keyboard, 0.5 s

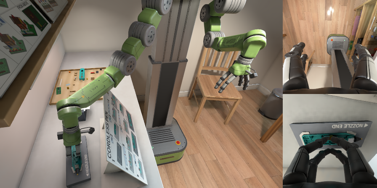R -273 676 395, -11 99 -10, 35 -5 -94, 8, tips 19 -13 146, 18 10 147, -18 6 146, -18 -5 146. L 502 482 679, 0 100 0, -97 0 -23, 126, tips 18 74 147, 18 -74 147, -18 -74 147, -18 74 147. Base. Camera 734, 3 63 78, 100 -5 0

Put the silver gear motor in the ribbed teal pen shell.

R> d1 f2 w1 x8
